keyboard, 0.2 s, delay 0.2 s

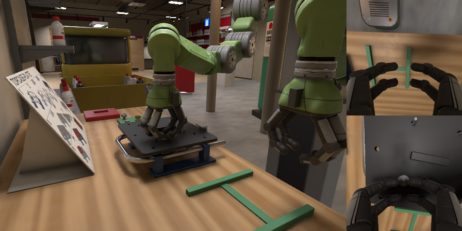R -24 228 570, 0 100 0, 77 0 63, 16, tips 18 -17 131, 18 15 131, -18 12 130, -18 -12 130. L 240 190 376, 0 100 0, 47 0 -88, 24, tips 18 20 131, 18 -20 131, -18 -20 131, -18 20 130. Base. Camera 302, 0 28 96, 100 0 0

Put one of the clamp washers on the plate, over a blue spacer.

R> x15 middle 0 1 0 ring 0 -1 0
